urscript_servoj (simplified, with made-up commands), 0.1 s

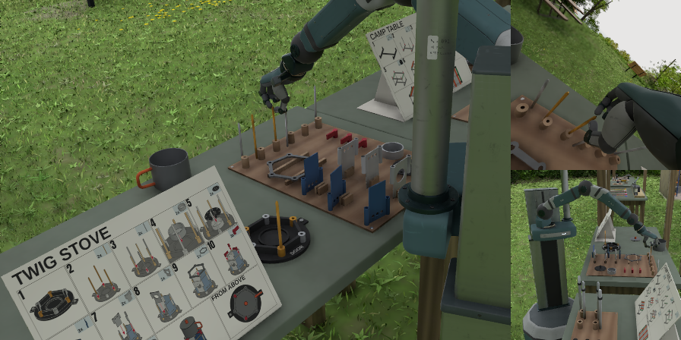R joints -58 55 72 10 0, 440 633 111, 5 8 -100, 53 84 10, 6, tips 17 32 107, 18 62 108, 7 44 74. Torso joints 655. Base. Camera -865 66 737, 78 38 -49, 39 -92 -10
servoj([-1.0089, 0.9679, 1.2606, 0.1673, -0.0002])
rq_move(239)
set_thumb([0.017, 0.032, 0.107])
set_index([0.018, 0.062, 0.108])
set_middle([0.007, 0.044, 0.074])
set_torso([0.655])
set_base([0.000, 0.000, 0.0000])

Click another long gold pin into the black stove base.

servoj([-1.0112, 0.9831, 1.2580, 0.1539, 0.0020])
